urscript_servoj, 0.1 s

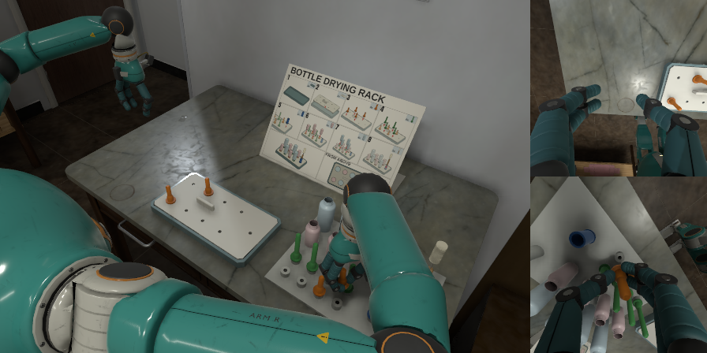R joints 82 102 -59 115 99 -80 -108, 434 -394 868, 0 0 -100, -80 60 0, 9, tips 0 -13 144, 12 11 147, -12 15 147. L joints 98 79 -52 97 -84 104 -47, 521 314 963, 0 1 -100, 0 -100 -1, 49, tips 0 33 145, 12 -33 146, -12 -33 147. Torso joints 390. Base. Camera -6 -512 1508, 61 44 -66, 60 -80 1
servoj([1.4237, 1.7762, -1.0352, 1.9993, 1.7286, -1.3941, -1.8871]) # right
rq_move(237) # right
set_thumb([0.000, -0.013, 0.144]) # right
set_index([0.012, 0.011, 0.147]) # right
set_middle([-0.012, 0.015, 0.147]) # right
servoj([1.7080, 1.3781, -0.9057, 1.6881, -1.4595, 1.8142, -0.8267]) # left
rq_move(156) # left
set_thumb([0.000, 0.033, 0.145]) # left
set_index([0.012, -0.033, 0.146]) # left
set_middle([-0.012, -0.033, 0.147]) # left
set_torso([0.390])
set_base([0.000, 0.000, 0.0000])

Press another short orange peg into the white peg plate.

servoj([1.4973, 1.7595, -0.9716, 2.0021, 1.7845, -1.5153, -1.8397]) # right
rq_move(255) # right
set_thumb([0.000, -0.005, 0.141]) # right
set_index([0.012, 0.004, 0.144]) # right
set_middle([-0.012, 0.006, 0.144]) # right
servoj([1.7077, 1.3773, -0.9061, 1.6861, -1.4602, 1.8139, -0.8281]) # left
rq_move(155) # left
set_thumb([0.000, 0.034, 0.145]) # left
